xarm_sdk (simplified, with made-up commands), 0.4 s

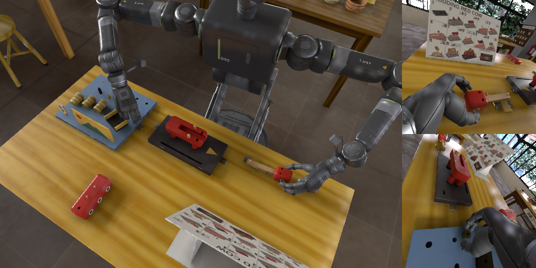R 406 -295 18, 1 0 -100, 66 75 1, 27, tips 15 25 124, 24 65 126, 6 68 125, -10 40 66, -22 39 59. L 417 322 15, -1 -79 -62, -100 1 0, 55, tips 15 -10 125, 24 -81 126, 7 -80 125, -10 -40 66, -21 -39 60. Base. Camera 916 205 900, -51 -21 -83, -40 91 1
right.set_servo_cartesian([406.4, -294.9, 17.7, 179.7, 0.3, 138.3])
right.set_gripper_position(241)
right.move_thumb(15.1, 24.6, 124.2)
right.move_index(23.6, 65.3, 125.6)
right.move_middle(6.3, 68.3, 125.0)
right.move_ring(-9.7, 40.5, 65.7)
right.move_little(-21.6, 38.6, 59.5)
left.set_servo_cartesian([416.6, 321.5, 15.2, 179.7, -52.0, -90.1])
left.set_gripper_position(488)
left.move_thumb(15.3, -10.3, 124.7)
left.move_index(23.7, -81.1, 125.5)
left.move_middle(6.6, -79.6, 125.4)
left.move_ring(-9.7, -40.5, 66.2)
left.move_little(-21.4, -39.0, 59.7)
base.move(0.0, 0.0, 0.0)

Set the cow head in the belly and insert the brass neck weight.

right.set_servo_cartesian([406.3, -295.0, 17.8, 179.7, 0.3, 138.3])
right.set_gripper_position(120)
right.move_thumb(15.2, 31.1, 124.3)
right.move_index(23.7, 55.5, 125.2)
right.move_middle(6.3, 61.8, 125.0)
right.move_ring(-10.5, 40.6, 65.6)
right.move_little(-21.1, 39.4, 58.7)
left.set_servo_cartesian([416.6, 321.6, 13.2, 179.7, -51.9, -90.1])
left.set_gripper_position(366)
left.move_thumb(15.4, -16.8, 124.7)
left.move_index(23.6, -72.8, 125.5)
left.move_middle(6.6, -71.3, 125.4)
left.move_ring(-9.7, -40.5, 66.3)
left.move_little(-20.9, -39.5, 59.3)
base.move(0.1, 0.1, 0.0)
